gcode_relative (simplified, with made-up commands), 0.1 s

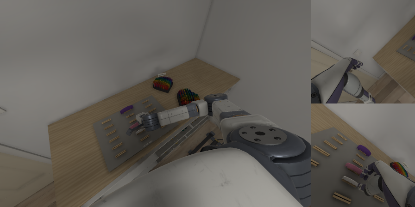R 437 -96 86, 0 -1 -100, 100 9 0, 16, tips 15 35 124, 21 66 125, 4 66 125, -10 41 67, -21 38 63. L 357 513 489, 0 0 -100, -100 0 0, 96, tips 15 12 123, 21 -106 124, 4 -106 125, -13 -107 122, -28 -104 102. Base. Head -26 50. Camera 119 -34 689, 57 -28 -77, -44 -90 0

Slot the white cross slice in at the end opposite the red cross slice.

T1 G91 G1 X-1.1 Y5.2 Z-0.4 A0.1 B-0.2 C1.0 S16.3
